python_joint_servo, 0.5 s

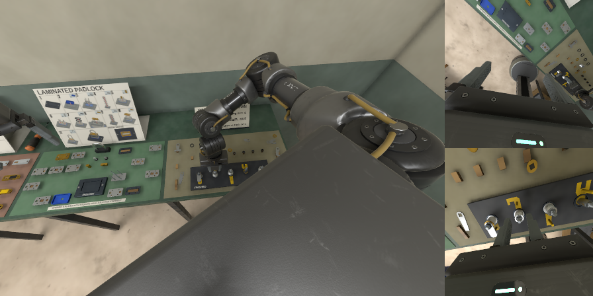R joints 74 28 -113 113 -67 -25 22, 384 -197 67, 0 0 -100, -49 -87 0, 32. L joints 124 25 -121 96 -72 29 158, 549 228 406, 0 0 -100, 0 -100 0, 110. Torso joints 916. Head -36 58. Camera 107 -40 745, 43 -31 -85, -58 -81 0
right.servo_j([1.289, 0.495, -1.966, 1.980, -1.170, -0.433, 0.382])
right.gripper.move(0.032)
left.servo_j([2.160, 0.431, -2.109, 1.677, -1.249, 0.499, 2.752])
left.gripper.move(0.110)
torso.move(0.916)
head.move(-0.624, 1.007)

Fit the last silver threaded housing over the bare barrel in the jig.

right.servo_j([1.371, 0.583, -1.965, 1.748, -1.101, -0.249, 0.076])
left.servo_j([2.162, 0.433, -2.108, 1.678, -1.250, 0.501, 2.751])
torso.move(0.915)
head.move(-0.622, 1.007)
